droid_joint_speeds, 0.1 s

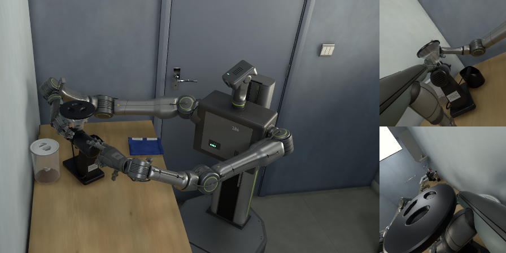R joints 53 68 62 117 -95 25, 645 -498 237, -22 86 -45, 97 21 -7, 96, tips 17 -1 148, 28 113 149, 7 113 149, -12 48 78, -25 46 71. L joints 83 -11 44 74 -76 -53, 675 -315 135, -9 -57 -82, 10 81 -58, 114, tips 18 13 147, 33 -168 119, 5 -174 129, -12 -48 79, -26 -46 71. Torso joints 508. Camera 1806 666 1300, -75 -39 -53, -52 85 10

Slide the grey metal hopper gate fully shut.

[0.00, 0.00, 0.00, 0.00, 0.00, 0.00, 0.16, 0.000, 0.000, 0.000, 0.000, 0.000, 0.000, 0.000, 0.000, 0.000, 0.000, 0.000, 0.000, 0.000, 0.000, 0.000, 0.00, 0.00, 0.00, 0.00, 0.00, 0.00, 0.00, 0.000, 0.000, 0.000, 0.002, 0.013, 0.013, 0.005, 0.010, 0.003, 0.000, 0.000, 0.000, 0.000, 0.000, 0.000, 0.000]
